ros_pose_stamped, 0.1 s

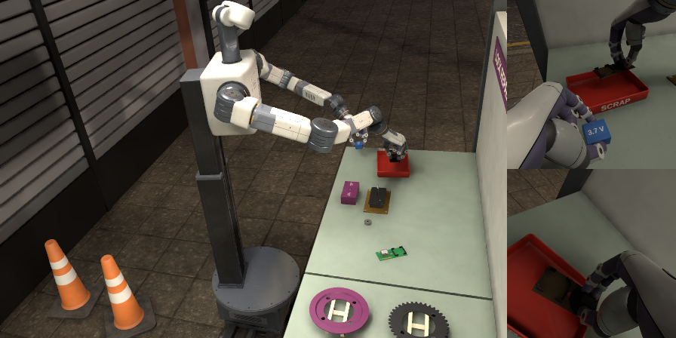R 669 23 82, -1 1 -100, 100 5 -1, 16, tips 15 32 124, 23 62 125, 6 63 125, -10 42 56, -22 42 51. L 530 162 73, 3 -58 -81, -99 10 -11, 14, tips 15 -27 124, 16 -67 125, 6 -45 63, -10 -42 56, -22 -41 51. Base. Camera 462 -1702 1101, -19 84 -51, 98 15 -13
right_pose: {position: {x: 0.6691, y: 0.0225, z: 0.0820}, orientation: {x: -0.688, y: -0.726, z: 0.002, w: 0.006}}
right_gripper: {position: 0.0157}
right_thumb: {thumb_x: 0.0151, thumb_y: 0.0316, thumb_z: 0.1238}
right_index: {index_x: 0.0233, index_y: 0.0622, index_z: 0.1251}
right_middle: {middle_x: 0.0058, middle_y: 0.0625, middle_z: 0.1247}
right_ring: {ring_x: -0.0099, ring_y: 0.0424, ring_z: 0.0559}
right_little: {little_x: -0.0220, little_y: 0.0416, little_z: 0.0508}
left_pose: {position: {x: 0.5301, y: 0.1621, z: 0.0734}, orientation: {x: 0.625, y: -0.718, z: 0.242, w: 0.189}}
left_gripper: {position: 0.0139}
left_thumb: {thumb_x: 0.0149, thumb_y: -0.0267, thumb_z: 0.1241}
left_index: {index_x: 0.0156, index_y: -0.0665, index_z: 0.1252}
left_middle: {middle_x: 0.0062, middle_y: -0.0447, middle_z: 0.0629}
left_ring: {ring_x: -0.0101, ring_y: -0.0423, ring_z: 0.0560}
left_little: {little_x: -0.0219, little_y: -0.0413, little_z: 0.0509}
base: {forward: 0.0000, left: 0.0000, turn_left: 0.000}

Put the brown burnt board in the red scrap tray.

right_pose: {position: {x: 0.6788, y: 0.0468, z: 0.0724}, orientation: {x: -0.679, y: -0.734, z: -0.002, w: 0.005}}
right_gripper: {position: 0.0009}
right_thumb: {thumb_x: 0.0161, thumb_y: 0.0414, thumb_z: 0.1209}
right_index: {index_x: 0.0226, index_y: 0.0566, index_z: 0.1234}
right_middle: {middle_x: 0.0063, middle_y: 0.0589, middle_z: 0.1232}
right_ring: {ring_x: -0.0099, ring_y: 0.0426, ring_z: 0.0558}
right_little: {little_x: -0.0214, little_y: 0.0417, little_z: 0.0514}
left_pose: {position: {x: 0.5299, y: 0.1621, z: 0.0736}, orientation: {x: 0.625, y: -0.718, z: 0.242, w: 0.189}}
left_gripper: {position: 0.0001}
left_thumb: {thumb_x: 0.0161, thumb_y: -0.0403, thumb_z: 0.1210}
left_index: {index_x: 0.0174, index_y: -0.0527, index_z: 0.1212}
left_middle: {middle_x: 0.0063, middle_y: -0.0448, middle_z: 0.0629}
left_ring: {ring_x: -0.0102, ring_y: -0.0425, ring_z: 0.0558}
left_little: {little_x: -0.0215, little_y: -0.0413, little_z: 0.0509}
